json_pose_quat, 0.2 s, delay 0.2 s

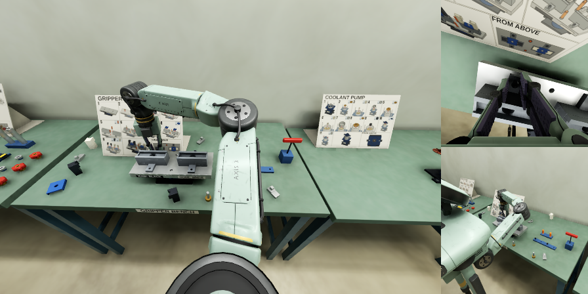R 717 297 106, 0 2 -100, 26 -97 -2, 22. Base. Head 1 41. Camera 240 2 539, 76 2 -65, 2 -100 0
{"arm": {"position": [0.717, 0.297, 0.106], "rotation": [0.008, -0.992, -0.130, 0.000], "gripper": 0.022}, "base": [0.000, 0.000, 0.000], "head": [0.025, 0.714]}

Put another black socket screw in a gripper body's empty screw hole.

{"arm": {"position": [0.717, 0.294, 0.131]}}
